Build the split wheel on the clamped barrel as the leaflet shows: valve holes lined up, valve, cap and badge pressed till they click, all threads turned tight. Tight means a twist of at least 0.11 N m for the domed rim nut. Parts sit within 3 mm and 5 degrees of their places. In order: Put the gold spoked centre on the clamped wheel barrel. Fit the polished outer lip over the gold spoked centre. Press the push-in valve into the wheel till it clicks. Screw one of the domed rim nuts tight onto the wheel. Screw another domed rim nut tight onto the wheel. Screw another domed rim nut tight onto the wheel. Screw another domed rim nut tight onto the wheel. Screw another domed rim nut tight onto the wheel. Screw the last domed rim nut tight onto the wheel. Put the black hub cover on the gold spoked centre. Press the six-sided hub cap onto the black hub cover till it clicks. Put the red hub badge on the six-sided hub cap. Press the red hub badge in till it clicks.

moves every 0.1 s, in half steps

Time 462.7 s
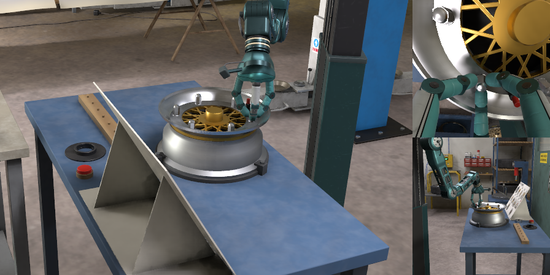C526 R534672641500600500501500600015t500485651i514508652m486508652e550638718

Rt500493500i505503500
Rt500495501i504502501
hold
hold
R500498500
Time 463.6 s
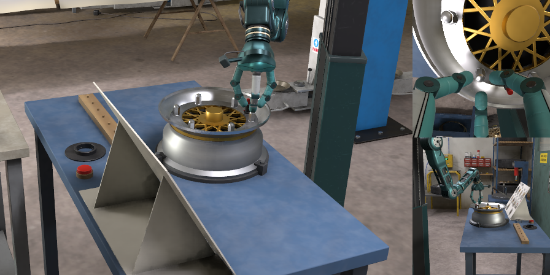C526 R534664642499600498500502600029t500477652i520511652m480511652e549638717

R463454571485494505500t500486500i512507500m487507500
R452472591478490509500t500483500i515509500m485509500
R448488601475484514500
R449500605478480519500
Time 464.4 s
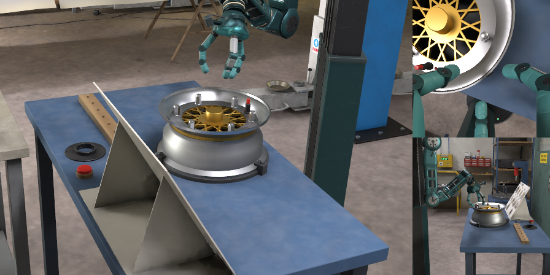C526 R514659681480593469472525593067t500458652i536521652m464521652e560645752

R459506602504484522500
R459506602509490518500
R459508602515496514500
R461506601515504510500
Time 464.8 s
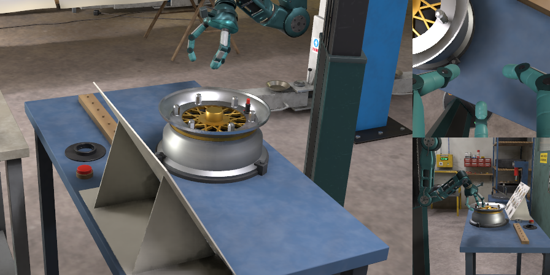C526 R506660702471592473463516592067t500458652i536521652m464521652e568644754

R463504602514512506500
R464504604512522505500
R466502606509530503500
R468502605506540500500
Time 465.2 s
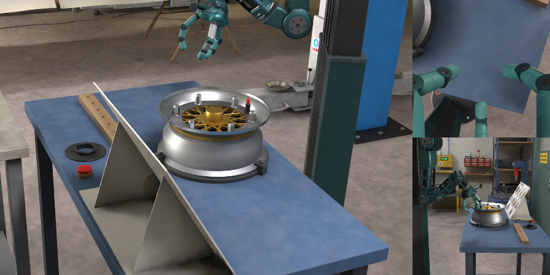C526 R498660723464592483478510597067t500458652i536521652m464521652e571644750

R470500605504548499500
R471498607501554498500
R473496606499558498500
R476494601498562499500
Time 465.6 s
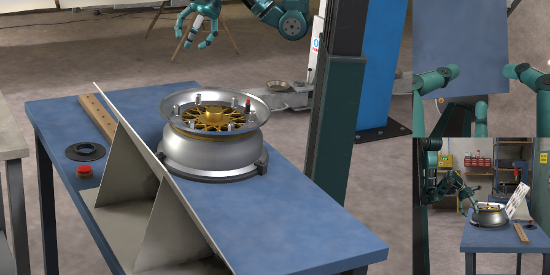C526 R492660745461592496516511598067t500458652i536521652m464521652e570644746

R479492598495562497500
R482490595493562498500
R484488594494562500500
R485486596494562500500
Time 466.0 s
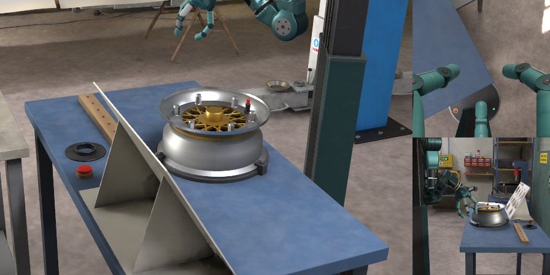C526 R489657765463592507556516582067t500458652i536521652m464521652e566644745

R487484598492560502500
R491480603493558504500
R494476602495556506500
R497474597498548507500
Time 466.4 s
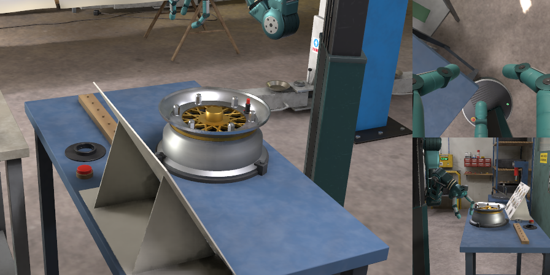C526 R487653786465592517582522553067t500458652i536521652m464521652e560645748

R501476587500538506500
R503480574501528504500
R506484555503520503500
R505490530
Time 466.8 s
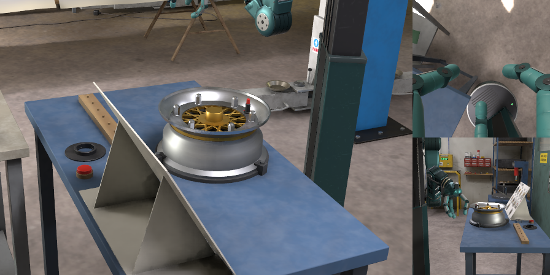C526 R488649800465591524590525537067t500458652i536521652m464521652e555645754

R501496510502504499500
hold
hold
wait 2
R500502500
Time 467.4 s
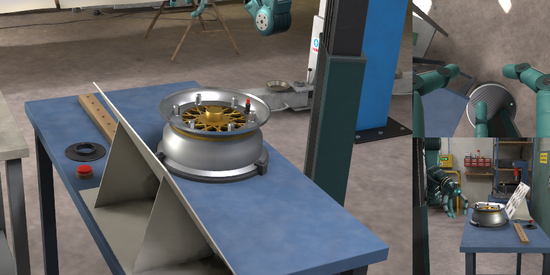C526 R488649800466591524590524536067t500458652i536521652m464521652e555644754

hold
hold
hold
B498500504
B492500515
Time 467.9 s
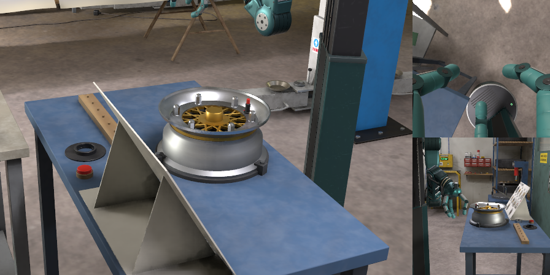C526 R488649800466591524590524537067t500458652i536521652m464521652e555644754

B484500530
R503498497 B476499544
B469498556
B464498566
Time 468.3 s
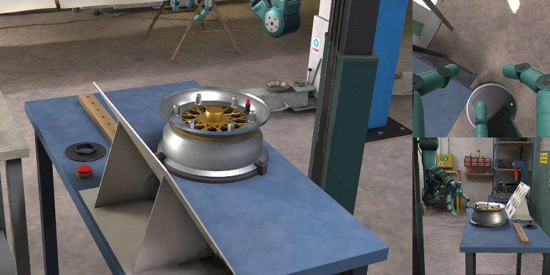C526 R491649789464591520585524547067t500458652i536521652m464521652e564644751

B461498571
B459497576
R498502501500498500500 B458497577
B460497573
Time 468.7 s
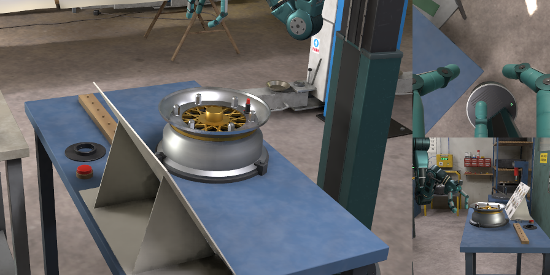C526 R502649771460591512573524564067t500458652i536521652m464521652e580644749

B464498565
B469498557
B475499545
R496502501 B483499532
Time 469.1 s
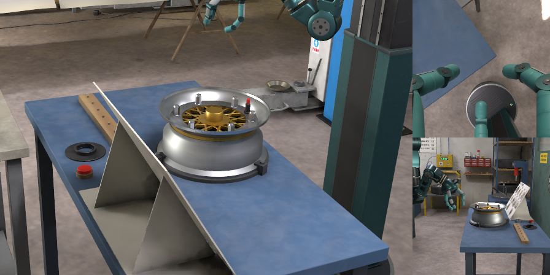C526 R513649758458591505561524576067t500458652i536521652m464521652e594644751

B491499517
R496502501500502500500 B500500509
B508500511
R496500499 B517500524
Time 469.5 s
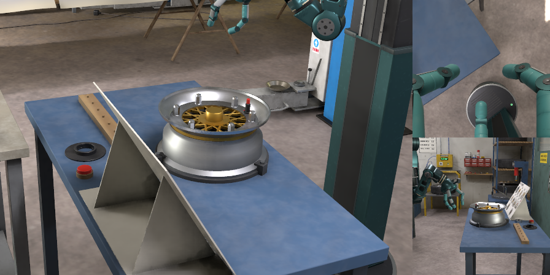C526 R514649756458591503558524578067t500458652i536521652m464521652e595645750

B526500538
R494502495 B533501550
B540502561
B545503569
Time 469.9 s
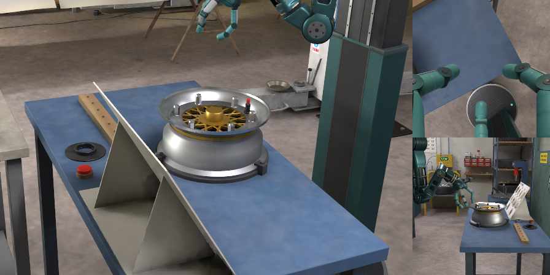C526 R504649735458591498548524584067t500458652i536521652m464521652e585645740

R501500496 B550503574
R501500496500498500500 B553504579
B556504582
B557504583
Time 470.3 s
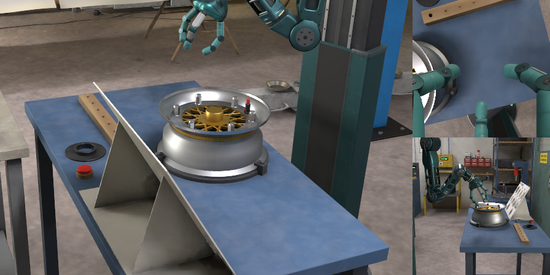C526 R494649698460591488527524593067t500458652i536521652m464521652e573645721

B556504581
B553504580
B550504574
B545503565
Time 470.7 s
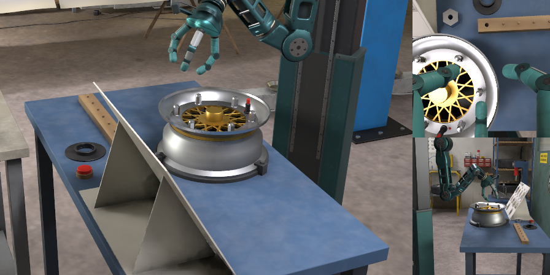C526 R493650659463591480506524597067t500458652i536521652m464521652e564644699

B539503556
B532502547
R501498504 B525502535
B517501522
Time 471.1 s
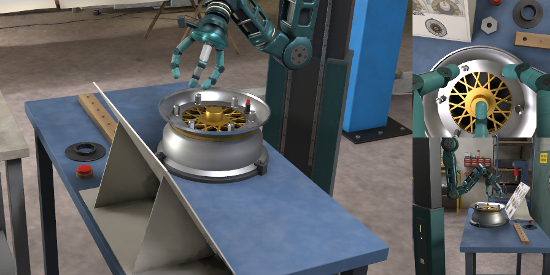C526 R497649634467591475492524597067t500458652i536521652m464521652e561644685

R500498506 B508501510
R500498506500502500500
hold
hold
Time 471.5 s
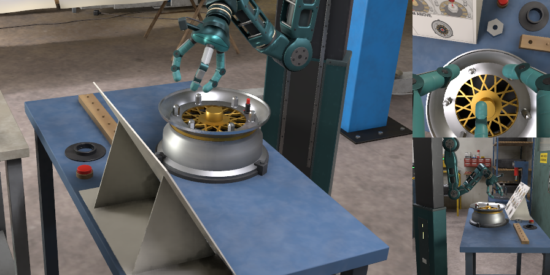C526 R497649632467591475491524597067t500458652i536521652m464521652e561644682

R500500500
hold
hold
hold
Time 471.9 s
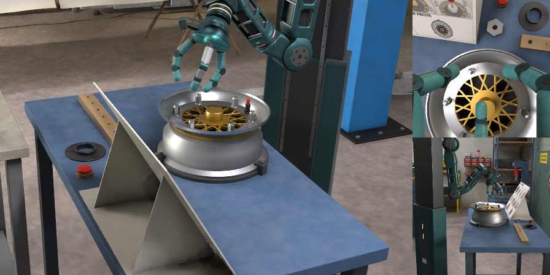C526 R497649632467591475491524597067t500458652i536521652m464521652e561644682

hold
R488482503499506498500
R471468502499512496500
R440486503498526492500
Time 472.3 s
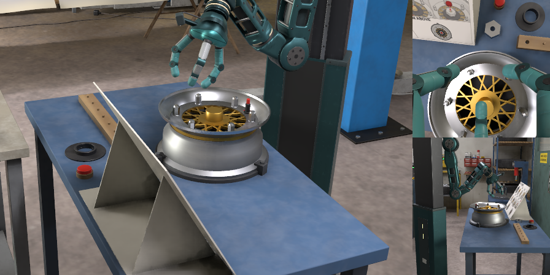C526 R495646632467591475495525597067t500458652i536521652m464521652e556644681

R416516506495538491500
R403536510490546493500
R404542514487548498500
R405544516485548500500
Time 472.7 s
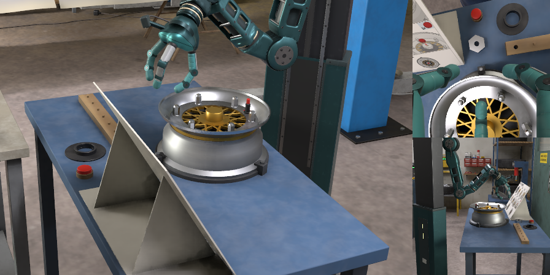C526 R476652634466592480525530592067t500458652i536521652m464521652e551643679

R406546513485548500500
R405550511485546498500
R403552512487544498500
R406554513489542497500
